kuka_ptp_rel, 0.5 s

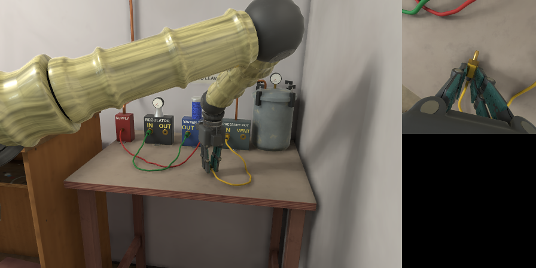R joints 123 54 36 105 -76 -57 -5, 726 -387 37, 6 5 -100, 68 -73 0, 19. Torso joints 642. Base. Camera -255 -746 487, 88 36 -31, 38 -93 2

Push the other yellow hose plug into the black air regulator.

PTP_REL {A1 2.82, A2 -4.30, A3 3.18, A4 -1.51, A5 6.45, A6 -4.17, A7 7.48}
GRIP(0.0)
SET_torso({t1 1.8})
